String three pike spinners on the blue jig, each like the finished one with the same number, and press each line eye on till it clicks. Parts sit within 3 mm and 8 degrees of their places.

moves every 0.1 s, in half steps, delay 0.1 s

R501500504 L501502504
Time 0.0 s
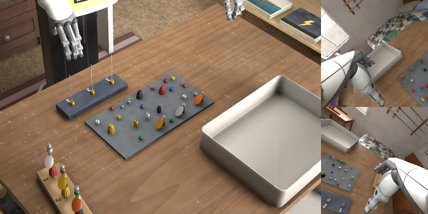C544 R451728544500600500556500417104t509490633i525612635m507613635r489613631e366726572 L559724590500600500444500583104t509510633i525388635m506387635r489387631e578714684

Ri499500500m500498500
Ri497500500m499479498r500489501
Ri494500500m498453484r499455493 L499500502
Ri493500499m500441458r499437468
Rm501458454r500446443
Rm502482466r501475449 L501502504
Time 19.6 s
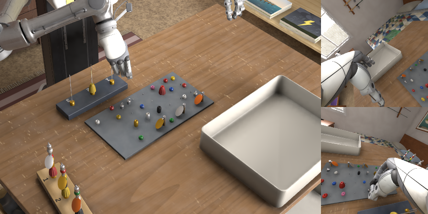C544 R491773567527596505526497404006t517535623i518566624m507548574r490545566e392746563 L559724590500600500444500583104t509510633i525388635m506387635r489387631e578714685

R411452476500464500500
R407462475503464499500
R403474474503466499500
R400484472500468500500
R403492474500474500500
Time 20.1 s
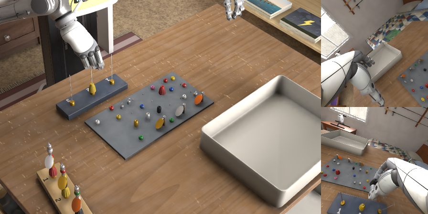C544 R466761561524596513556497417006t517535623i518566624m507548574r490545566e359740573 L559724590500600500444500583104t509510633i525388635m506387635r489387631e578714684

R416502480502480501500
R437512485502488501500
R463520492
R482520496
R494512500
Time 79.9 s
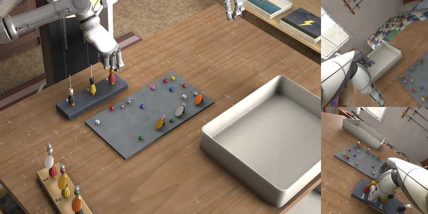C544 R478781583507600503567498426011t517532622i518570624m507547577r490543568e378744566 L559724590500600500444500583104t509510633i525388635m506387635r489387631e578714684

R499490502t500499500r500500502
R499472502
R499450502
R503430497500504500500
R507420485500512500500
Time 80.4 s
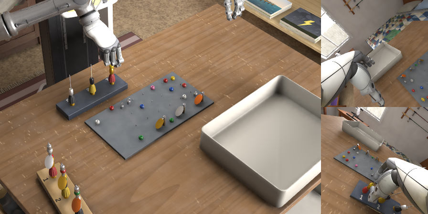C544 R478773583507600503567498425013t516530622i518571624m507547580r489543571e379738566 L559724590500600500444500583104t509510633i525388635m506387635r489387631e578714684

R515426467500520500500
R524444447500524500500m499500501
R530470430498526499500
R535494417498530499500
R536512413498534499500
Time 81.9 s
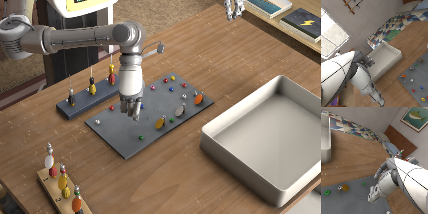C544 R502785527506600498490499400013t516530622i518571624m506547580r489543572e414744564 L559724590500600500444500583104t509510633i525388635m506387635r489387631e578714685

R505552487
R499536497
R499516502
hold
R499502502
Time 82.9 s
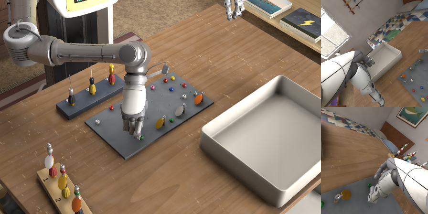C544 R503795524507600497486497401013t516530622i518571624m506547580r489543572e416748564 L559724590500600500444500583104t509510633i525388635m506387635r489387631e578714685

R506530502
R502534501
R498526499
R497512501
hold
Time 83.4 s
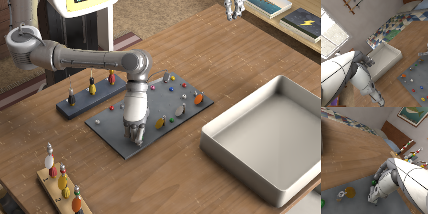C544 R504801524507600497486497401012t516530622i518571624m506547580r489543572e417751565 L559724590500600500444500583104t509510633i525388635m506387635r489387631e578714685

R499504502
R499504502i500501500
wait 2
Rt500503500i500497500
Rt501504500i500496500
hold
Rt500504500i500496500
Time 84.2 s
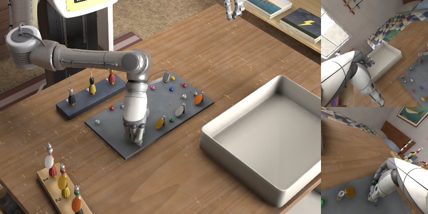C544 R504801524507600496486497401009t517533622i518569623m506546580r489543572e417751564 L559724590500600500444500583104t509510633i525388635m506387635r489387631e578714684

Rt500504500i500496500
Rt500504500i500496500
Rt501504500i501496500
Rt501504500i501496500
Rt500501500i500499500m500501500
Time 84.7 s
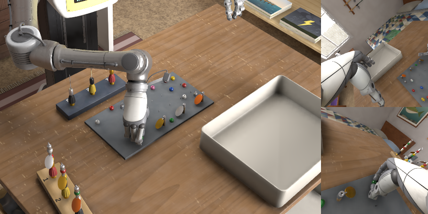C544 R504801524507600496486497401002t518538622i519566623m506546580r489543572e417751564 L559724590500600500444500583104t509510633i525388635m506387635r489387631e578714684

Rt500502499i500498499m500501498r500500497
R499500502t500503499i500497499m500500497
R499492502m500500496r500500497
R497472503500498500500r500500497
R493450508500494500500m500500497e493480496
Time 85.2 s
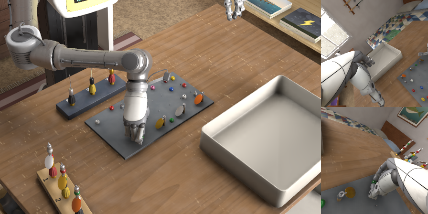C544 R504799524507600497487498401002t518538622i519565624m507547576r490543568e416749564 L559724590500600500444500583104t509510633i525388635m506387635r489387631e578714685

R483432518500486500500
R469424534500476500500m500500498r500501499
R457424545500470500500
R453436552500466500500
R452446553502464501500
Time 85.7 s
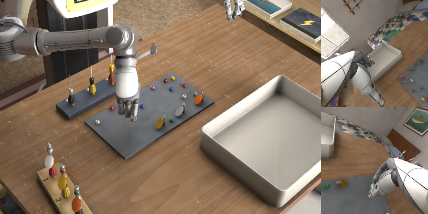C544 R497781532507600497506497400002t518538622i519565624m507547574r490544566e406743563 L559724590500600500444500583104t509510633i525388635m506387635r489387631e578714685

R450456555502464501500
R450462555502464501500
R449466557502464501500
R448468560502464501500
R445470564502464501500
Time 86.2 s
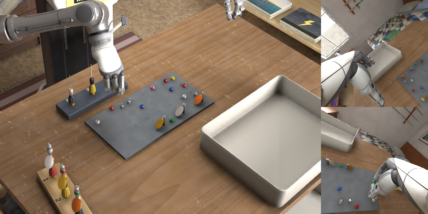C544 R482769548508600500541496409002t518538622i519565624m507547574r490544566e381736566 L559724590500600500444500583104t509510633i525388635m506387635r489387631e578714684

R442474565502464501500
R438476570502464501500
R439482568502470501500
R445490562502478501500
R459502547504486501500
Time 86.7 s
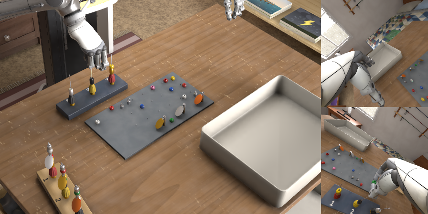C544 R468764564507600501564496423002t518538622i519565624m507547574r490544566e365733571 L559724590500600500444500583104t509510633i525388635m506387635r489387631e578714684

R475514531
R489516515
R496510507
R499504504500500500500
hold
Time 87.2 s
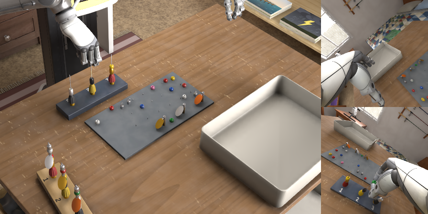C544 R463766569507600503567498426002t518538622i519565624m507547574r490544566e357732575 L559724590500600500444500583104t509510633i525388635m506387635r489387631e578715684

hold
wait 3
R501502503
R501504504
R501508504
R499510502
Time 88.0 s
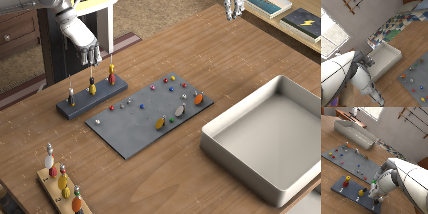C544 R463766569507600503567497426002t518538622i519565624m507547574r490544566e357733575 L559724590500600500444500583104t509510633i525388635m506387635r489387631e578714684

R499508502
R501508503
R501506503
hold
R499502502
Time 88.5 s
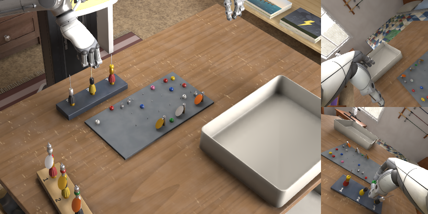C544 R463768569507600503567497426002t518538622i519565624m507547574r490544566e357733575 L559724590500600500444500583104t509510633i525388635m506387635r489387631e578714684

hold
hold
hold
R499512504
R499524504
R499538502
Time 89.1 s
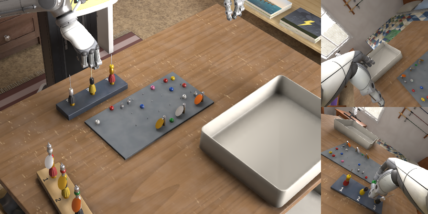C544 R463770569507600503567497426002t518539622i519565624m507547574r490544566e357734575 L559724590500600500444500583104t509510633i525388635m506387635r489387631e578714684

R499546502
R501544503
R501536503
R499526504
R499516504
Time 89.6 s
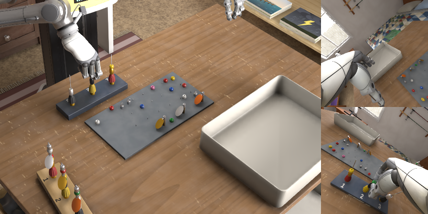C544 R463780569507600503567498426002t518539622i519565624m507547574r490544566e356738574 L559724590500600500444500583104t509510633i525388635m506387635r489387631e578714684

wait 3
Rt500501500i500498500
Rt500500499i500499500
Rt500499500i500501500
Rt500499500
Rt500499500i500501499
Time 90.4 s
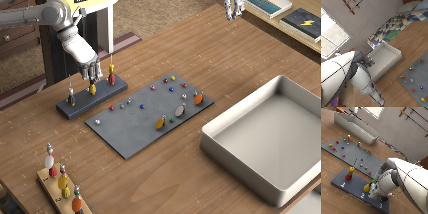C544 R463781569507600503567497426003t518538622i518566624m507547574r490544566e356739574 L559724590500600500444500583104t509510633i525388635m506387635r489387631e578714684

Rt500498500i500502500
Rt499495500i499505500
Rt499494500i499505500m500500503r500499503
Rt499495500i499503500m500500505r500499504
Rm500500505r500499504
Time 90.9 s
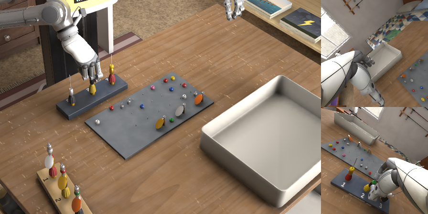C544 R463781569507600503567497426010t517533622i518571624m507547574r490544566e356739574 L559724590500600500444500583104t509510633i525388635m506387635r489387631e578714684

R501496503i500499500r500500503
R501488503t500499500m500500502
R501470503
R505446504
R518430508500498500500
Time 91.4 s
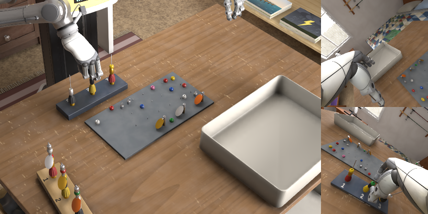C544 R463777569507600503567497426013t516530622i518572624m507547580r490543571e357736574 L559724590500600500444500583104t509510633i525388635m506387635r489387631e578714684

R537428515
R558442522500498500500
R577462528500496500500
R590486533
R597506537498496499500
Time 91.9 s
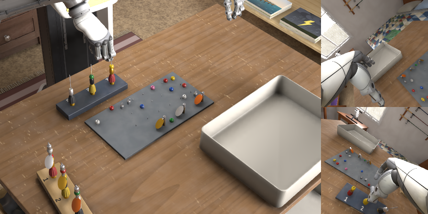C544 R477762574507600503569498427013t516530622i518571624m507547580r490543571e378733567 L559724590500600500444500583104t509510633i525388635m506387635r489387631e578714684

R597522537498496499500
R595534537500496500500
R590546535501496498500
R586554533499496497500
R582562532499496497500
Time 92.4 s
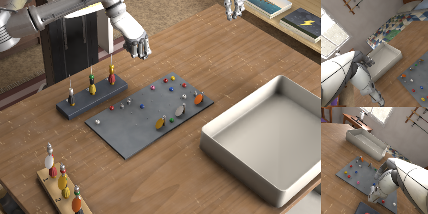C544 R503770583506600504571498430013t516530622i518571624m507547580r490543571e406738564 L559724590500600500444500583104t509510633i525388635m506387635r489387631e578714684

R577570528
R566574524499498497500
R549576519499498497500
R530566512
R513552506
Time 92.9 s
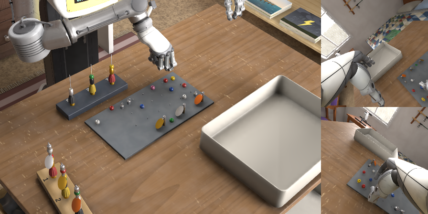C544 R520786589506600503573498432013t516530622i518571624m507547580r490543571e421746565 L559724590500600500444500583104t509510633i525388635m506387635r489387631e578714684

R501534503
R499518502
R500506500500498500500
hold
hold
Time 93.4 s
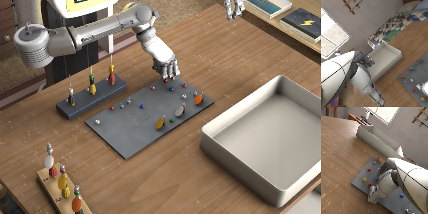C544 R523794590507600503573497432013t516530622i518571624m507547580r490543571e422750566 L559724590500600500444500583104t509510633i525388635m506387635r489387631e578714684

hold
hold
R497500501
R496500501
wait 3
R501510503
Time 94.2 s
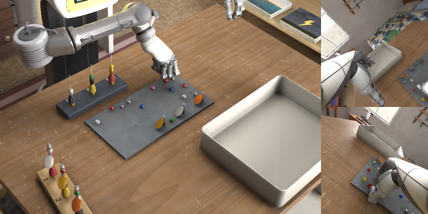C544 R522794590507600503574497432013t516530622i518571624m507547580r490543571e422750566 L559724590500600500444500583104t509510633i525388635m506387635r489387631e578714684

R503522505
R501532504
R499534502
R497526501
R497514501
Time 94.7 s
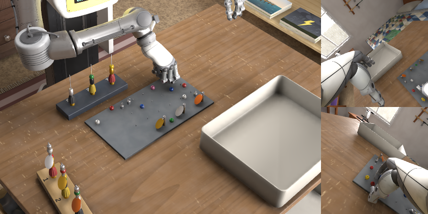C544 R523800590506600503574498432013t516530622i518571624m507547580r490543571e422754566 L559724590500600500444500583104t509510633i525388635m506387635r489387631e578714684

hold
R499504502
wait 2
Rt500501500i500498500
Rt501504500i501495500
hold
Rt501504500i501495500
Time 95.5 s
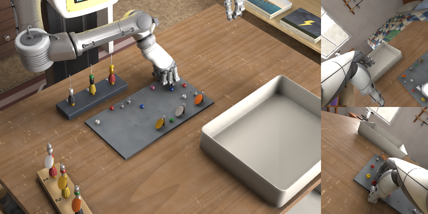C544 R523801590507600503574497432011t516531622i518570623m507547580r490543571e422754566 L559724590500600500444500583104t509510633i525388635m506387635r489387631e578714684

Rt501504500i500496500
Rt501504500i500496500
Rt501504500i500496500
Rt500499500i499500500
Rt500502499i500498499m500500499r500500499
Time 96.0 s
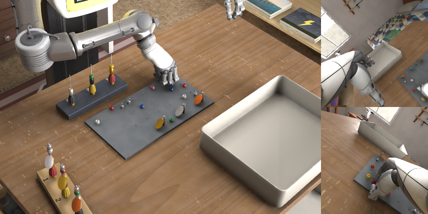C544 R523801590507600503574497432003t517537622i519565624m507547580r490543571e422754566 L559724590500600500444500583104t509510633i525388635m506387635r489387631e578714684

Rt500502499m500500497r500500497
R497502501i500497499
R497494501m500500497r500500497
R497482501m500500497r500501497
R496458501e502482501
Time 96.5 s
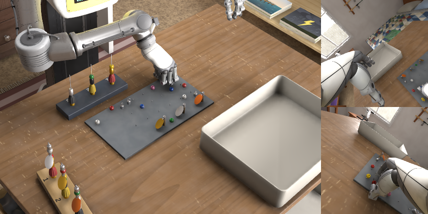C544 R523800590507600503574498432003t517537622i519564623m507547576r490544568e422753566 L559724590500600500444500583104t509510633i525388635m506387635r489387631e578714684

R489436496500502500500m500501498e496470499
R474422489e479452495 Le496500494
R457414483500502500500
R439416475500502500500
R426426469500502500500
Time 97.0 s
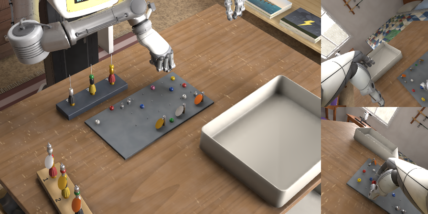C544 R516781587507600503572497431003t517537622i519564623m507548574r490544566e414742564 L559724590500600500444500583104t509510633i525388635m506387635r489387631e578714684

R419438464500504500500
R414448460
R410458459501504503500
R407464458
R405470457500504500500
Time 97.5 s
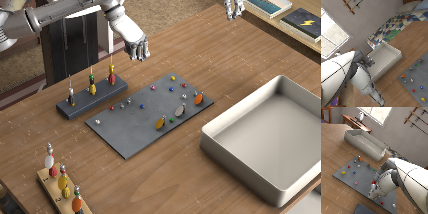C544 R493766577507600503570497429003t517537622i519564623m507548574r490544566e388734565 L559724590500600500444500583104t509510633i525388635m506387635r489387631e578714684

R403474456
R403480456499502502500
R403486456501504503500
R403494456
R405502457
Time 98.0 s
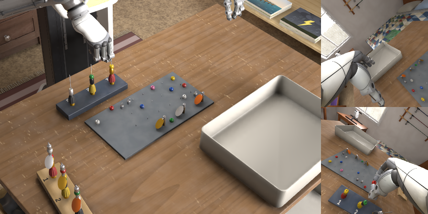C544 R470760566507600503568497427003t517537622i519564623m507548574r490544566e365732571 L559724590500600500444500583104t509510633i525388635m506387635r489387631e578714684

R412510462500502500500
R426518469
R454528480499502502500
R480530491
R494522498
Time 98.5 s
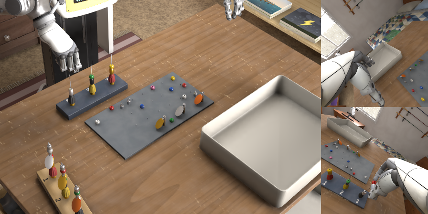C544 R448764556507600503567497426003t517537622i519564623m507548574r490544566e342731584 L559723590500600500444500583104t509510633i525388635m506387635r489387631e578715684

hold
R499502504
hold
hold
hold
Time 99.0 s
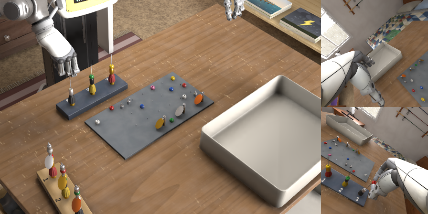C544 R448766555507600503567498426003t517537622i519564623m507548574r490544566e342731585 L559724590500600500444500583104t509510633i525388635m506387635r489387631e578714684

hold
hold
R503500503
R503500505
hold
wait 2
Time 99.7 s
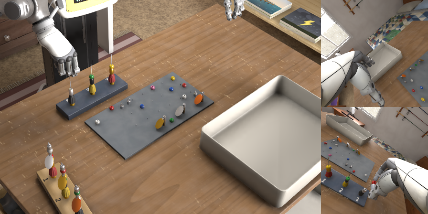C544 R448766556507600503567498426003t517537622i519564623m507548574r490544566e342731584 L559724590500600500444500583104t509510633i525388635m506387635r489387631e578714684

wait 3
R501502503
R503504503
R503508503
R501508503
R499508504
R499508504
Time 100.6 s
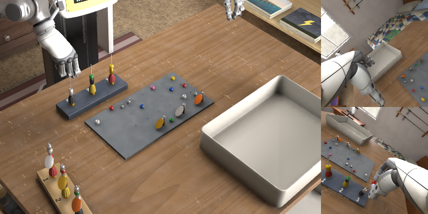C544 R448767556507600503567498426003t517537622i519564623m507548574r490544566e342731584 L559724590500600500444500583104t509510633i525388635m506387635r489387631e578714684

R501506503
R501504503
hold
hold
hold
R501512504
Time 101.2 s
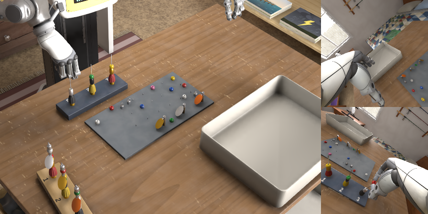C544 R448768556507600503567498426003t517537622i519564623m507548574r490544566e342731584 L559724590500600500444500583104t509510633i525388635m506387635r489387631e578714684

R501524504
R499538502
R499546502
R501544503
R501536503
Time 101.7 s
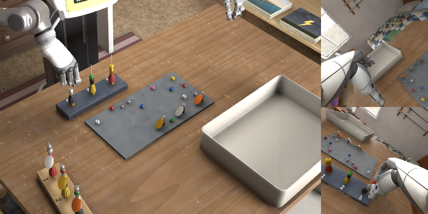C544 R448777556507600503567498426003t517537622i519564623m507548574r490544566e342733584 L559724590500600500444500583104t509510633i525388635m506387635r489387631e578714684

R501524504
R499514504
R499506502
hold
hold
